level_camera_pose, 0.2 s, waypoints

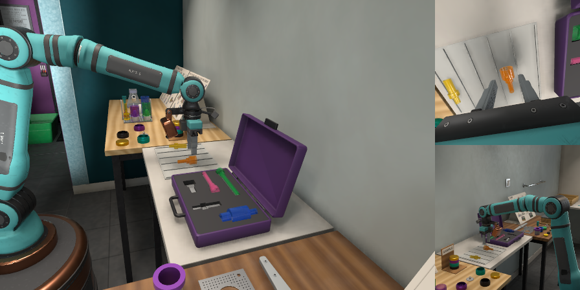R -83 381 927, 0 100 -1, 34 0 -94, 46. Camera 452, 1 37 93, 100 -4 0
R479595482500600499534500406046

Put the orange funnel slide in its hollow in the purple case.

R479597482500600499534500406046
